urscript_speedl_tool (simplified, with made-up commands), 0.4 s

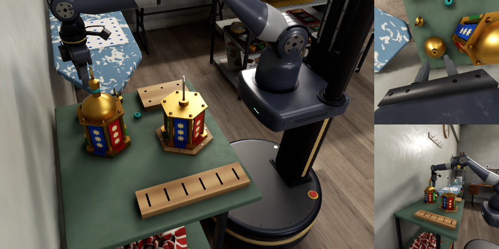R -305 536 769, -2 100 -2, 49 -1 -87, 38. Base. Camera 683, 0 68 73, 100 0 0

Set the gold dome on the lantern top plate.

speedl(in_tool([-0.007, -0.018, 0.133, 0.01, 0.07, -0.07]), a=5)
rq_move(166)
set_base([0.000, 0.000, 0.000])
